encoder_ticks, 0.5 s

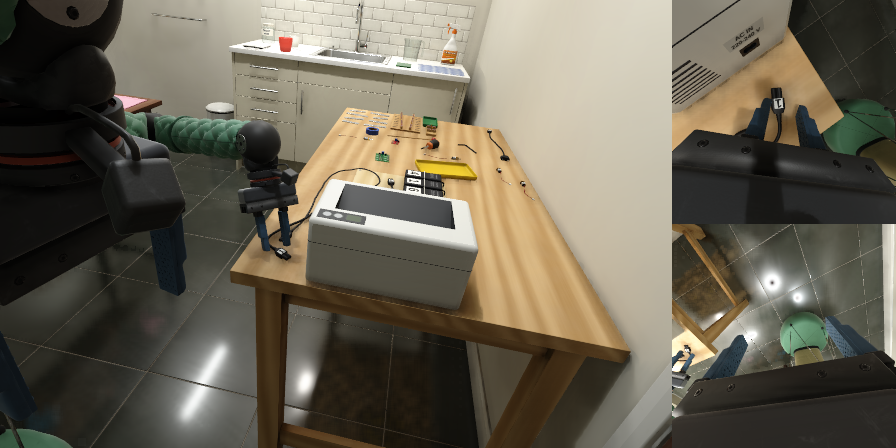R joints 110 22 -85 105 -69 97 -95, 636 83 282, 0 0 -100, 0 -100 0, 110. L joints -47 67 55 132 87 -79 -12, 492 550 31, 36 -25 -90, -57 -82 0, 36. Torso joints 496. Base. Camera 841 -38 493, -30 81 -51, 91 40 9
3295,2300,1082,3247,1260,3149,971,110,1514,2809,2674,3549,3037,1149,1912,36,496,0,0,2048

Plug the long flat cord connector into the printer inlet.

3295,2300,1082,3247,1260,3149,971,110,1524,2818,2700,3484,3153,1086,1660,33,496,0,0,2048
